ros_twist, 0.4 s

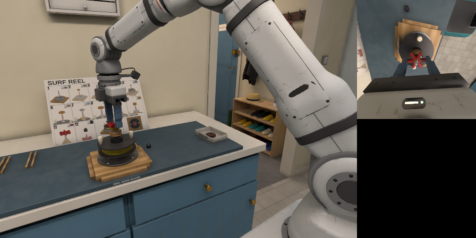R 607 243 163, 0 0 -100, -98 -18 0, 49. Camera -42 404 381, 80 -50 -31, -53 -85 -1

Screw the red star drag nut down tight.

twist: {linear: {x: 0.000, y: 0.000, z: 0.000}, angular: {x: 0.00, y: 0.00, z: -1.29}}
gripper: {position: 0.039}
